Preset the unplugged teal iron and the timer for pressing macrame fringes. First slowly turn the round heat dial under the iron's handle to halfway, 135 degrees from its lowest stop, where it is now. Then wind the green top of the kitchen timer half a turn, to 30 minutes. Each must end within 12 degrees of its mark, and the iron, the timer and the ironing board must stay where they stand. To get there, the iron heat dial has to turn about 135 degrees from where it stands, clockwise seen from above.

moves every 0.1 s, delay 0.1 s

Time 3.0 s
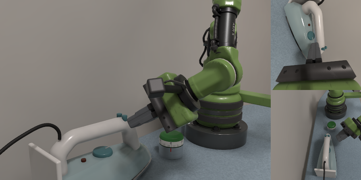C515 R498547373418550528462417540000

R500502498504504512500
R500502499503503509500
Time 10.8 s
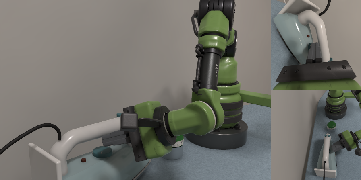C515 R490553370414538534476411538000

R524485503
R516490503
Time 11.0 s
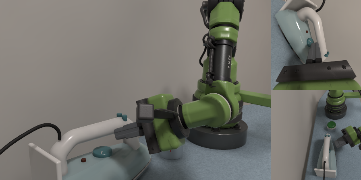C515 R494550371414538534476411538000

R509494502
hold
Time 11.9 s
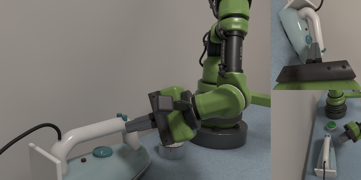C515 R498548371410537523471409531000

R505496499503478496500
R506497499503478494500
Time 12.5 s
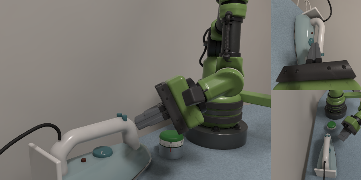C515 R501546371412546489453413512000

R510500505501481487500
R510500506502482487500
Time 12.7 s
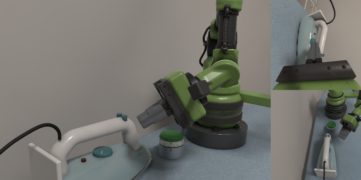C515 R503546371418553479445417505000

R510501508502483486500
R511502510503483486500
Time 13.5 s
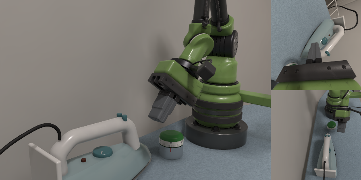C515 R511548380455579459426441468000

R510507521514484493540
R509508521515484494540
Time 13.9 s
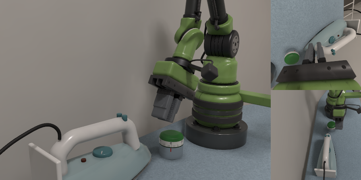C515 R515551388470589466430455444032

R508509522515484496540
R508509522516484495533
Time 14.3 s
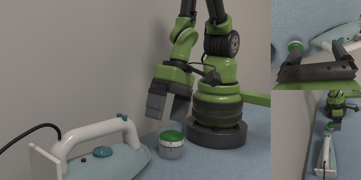C515 R518554397483597481443475422093

R507510524514485492500
R508511525513485490500
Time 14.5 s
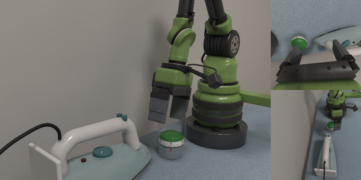C515 R519556400487598487449482416093

R508510525513486489500
R507509523511488488500
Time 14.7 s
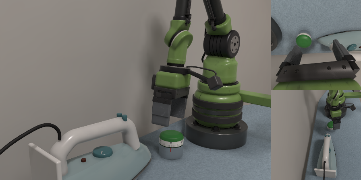C515 R520558404494600494456492411093

R506508520509490490500
R504507514506493492500
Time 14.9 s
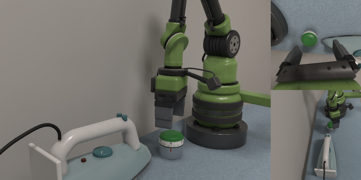C515 R522559409502600501462501407093

R503504510504495495500
R502502506503497497500
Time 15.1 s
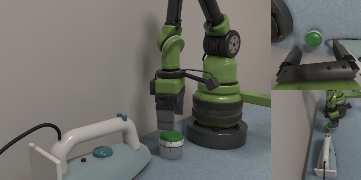C515 R522561411506600504467506406093

R501501503
hold
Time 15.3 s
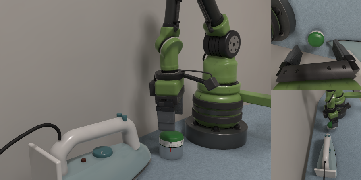C515 R523561412508600506469508405093

hold
hold
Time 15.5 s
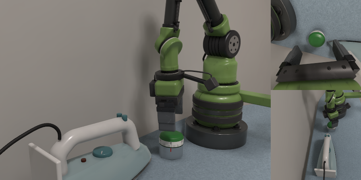C515 R523561412508599507469509405093

R501509501498500502500
R501518502497500504493
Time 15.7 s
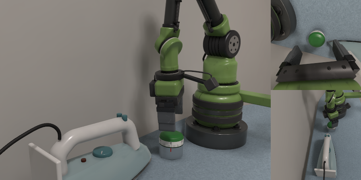C515 R523562412507600506469508405093

R501524502496500505500
R501525502496500505491
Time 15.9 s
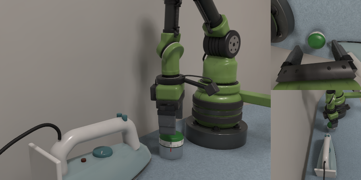C515 R523567413504600503468504405079

R500522501496500504500
R500518501498500503495
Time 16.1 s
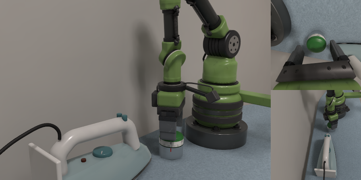C515 R523571413501600500468501405074

R500512500
R500507500
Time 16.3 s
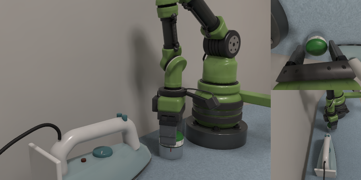C515 R523573413500600500468500405073

hold
hold
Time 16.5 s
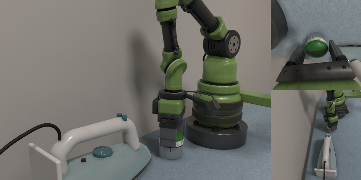C515 R523574413500600500468500405073

hold
R500501500500500500460
R500501500500500500460
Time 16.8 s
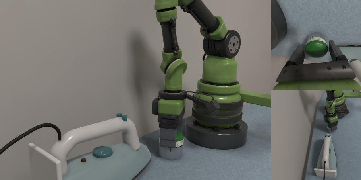C515 R523574413500600500468500405073

R500500500500500500460
R500500500500500500490
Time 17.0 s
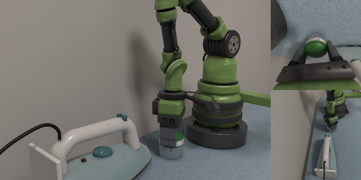C515 R523574413500600500468500405060

R500500500500500500490
R500500500500500500490
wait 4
R500502500
R500504500500502500500
R500505500500510500500
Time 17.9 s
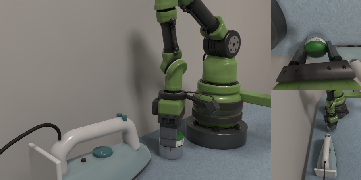C515 R523574413500600500468500405060

R500505500500522500500
R500505500500539500500
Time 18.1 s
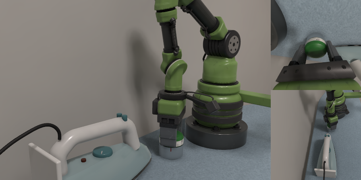C515 R523574413500600500462500408060

R500505500500552500500
R500505500500561500500
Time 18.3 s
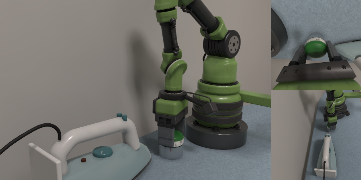C515 R523574413500600500440500420060

R500505500500563500500
R500505500500563500500
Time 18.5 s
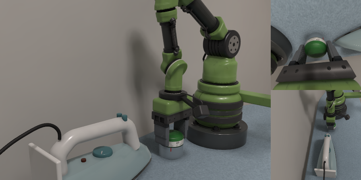C515 R523574413500600500410500457060

R500505500500560500500
R500505500500551500500
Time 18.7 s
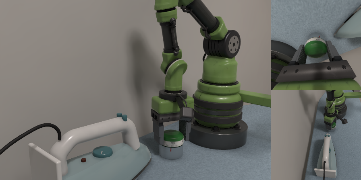C515 R523574413500600500401500485060

R500505500500539500500
R500505500500526500500
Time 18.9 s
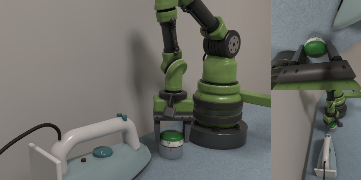C515 R523574413500600500402500520060

R500505500500516500500
hold
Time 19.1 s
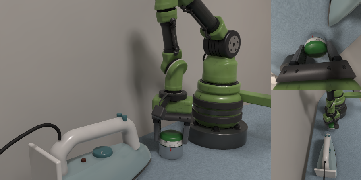C515 R523574413500600500404500529060

hold
R500505500500501500500
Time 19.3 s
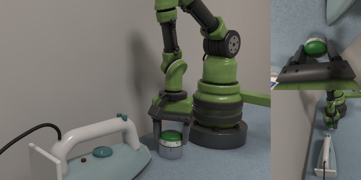C515 R523574413500600500406500533060

hold
hold
R500502500
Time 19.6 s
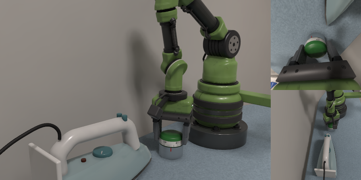C515 R523574413500600500406500534060

R500500500500500500519
hold
hold
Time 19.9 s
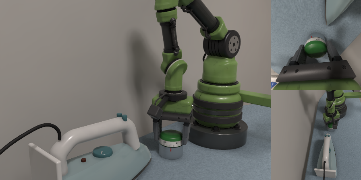C515 R523574413500600500406500534075

hold
R500500500500498500500
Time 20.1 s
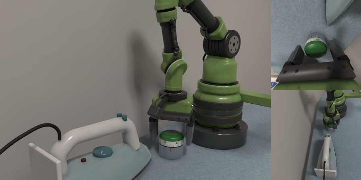C515 R523574413500600500406500534079

R500500500500487500500
R500500500500472500500
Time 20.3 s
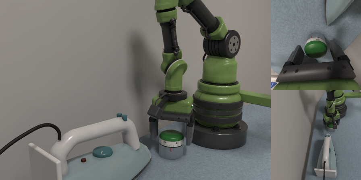C515 R523574413500600500405500532079

R500499500500456500500
R500499500500444500500
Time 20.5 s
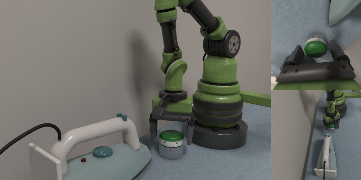C515 R523574413500600500400500505079

R500500500500437500500
R500500500500435500500
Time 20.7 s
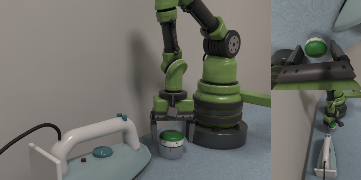C515 R523574413500600500403500477079

R500500500500439500500
R500500500500445500500
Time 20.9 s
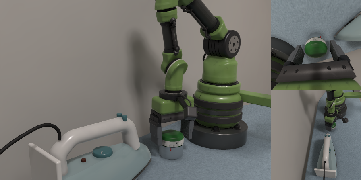C515 R523574413500600500420500440079

R500500500500455500500
R500500500500466500500
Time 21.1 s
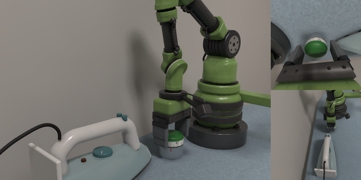C515 R523574413500600500444500417079

R500500500500479500500
R500500500500488500500
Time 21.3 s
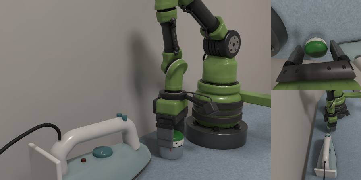C515 R523574413500600500461500408079

hold
R500500500500498500500
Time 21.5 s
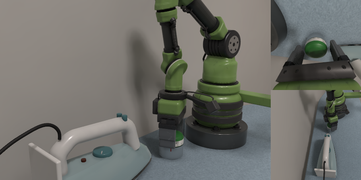C515 R523574413500600500468500405079

hold
R500500500500500500494
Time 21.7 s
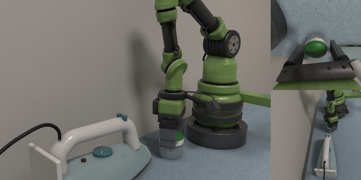C515 R523574413500600500468500405079

hold
hold
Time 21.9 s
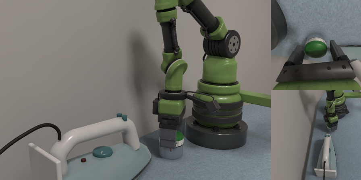C515 R523574413500600500468500405073

hold
R500500500500500500460
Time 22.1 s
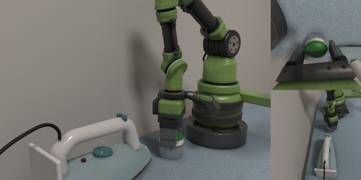C515 R523574413500600500468500405073

R500500500500500500460
R500500500500500500490
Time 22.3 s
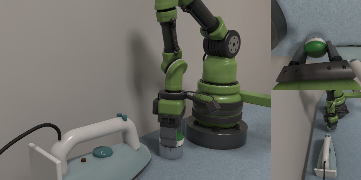C515 R523574413500600500468500405060

R500500500500500500490
R500500500500500500490
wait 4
R500502500
R500505500500502500500
R500505500500510500500
R500505500500522500500
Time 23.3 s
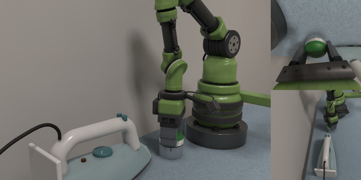C515 R523574413500600500467500406060

R500505500500539500500
R500505500500553500500
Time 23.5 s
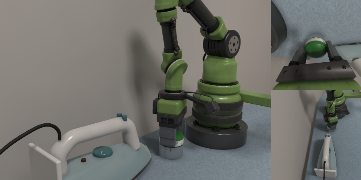C515 R523574413500600500453500412060

R500505500500561500500
R500505500500563500500
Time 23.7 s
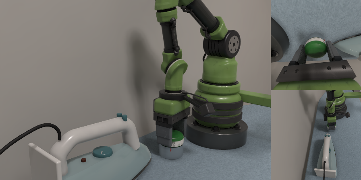C515 R523574413500600500420500441060

R500505500500563500500
R500505500500560500500
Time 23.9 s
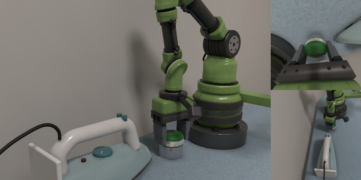C515 R523574413500600500406500466060

R500505500500551500500
R500505500500539500500
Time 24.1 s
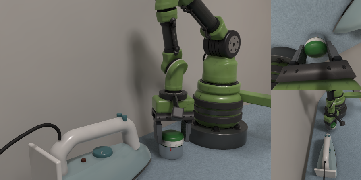C515 R523574413500600500400500502060

R500505500500526500500
R500505500500516500500
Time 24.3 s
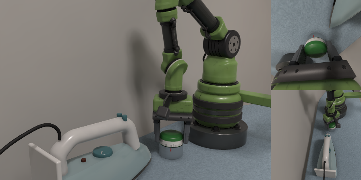C515 R523574413500600500403500524060

hold
hold
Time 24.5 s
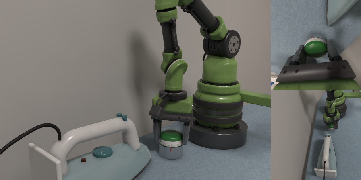C515 R523574413500600500406500533060

hold
hold
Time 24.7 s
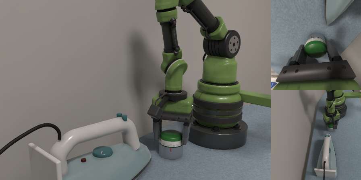C515 R523574413500600500406500534060

R500503500
R500501500500501500524
R500500500
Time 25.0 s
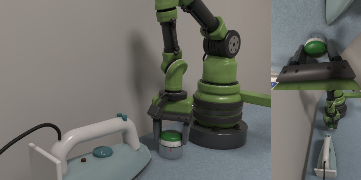C515 R523574413500600500406500534064

hold
hold
